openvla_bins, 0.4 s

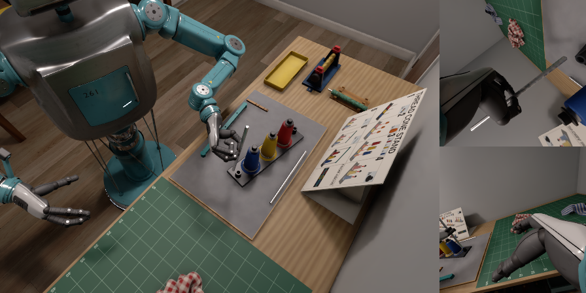R -367 130 689, 75 -8 66, 49 73 -47, 96, tips 15 -12 123, 21 106 124, 4 106 125. L 66 18 779, 89 44 -7, 42 -76 50, 0, tips 18 -37 105, 19 -55 108, 7 -45 63. Base. Camera 860, 1 -55 -84

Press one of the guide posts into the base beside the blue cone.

128 128 128 128 128 128 255 128 128 128 128 128 128 128 128 128 133 126 136 120 138 119 0 128 128 128 128 128 128 128 128 128 128 128 128
